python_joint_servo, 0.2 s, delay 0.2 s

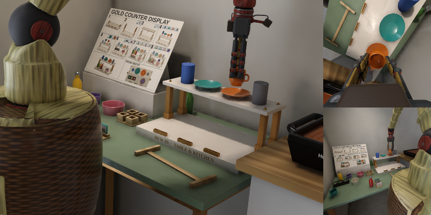R joints 33 29 23 71 0 57 -138, 603 -373 234, -1 0 -100, 97 25 -1, 53. Torso joints 263. Base. Camera -961 -854 635, 85 41 -32, 45 -89 5
arm.servo_j([0.577, 0.505, 0.397, 1.245, -0.004, 0.995, -2.401])
arm.gripper.move(0.053)
torso.move(0.263)
base.move(0.000, 0.000, 0.000)

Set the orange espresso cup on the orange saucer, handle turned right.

arm.servo_j([0.577, 0.531, 0.412, 1.241, -0.004, 0.959, -2.391])
arm.gripper.move(0.050)
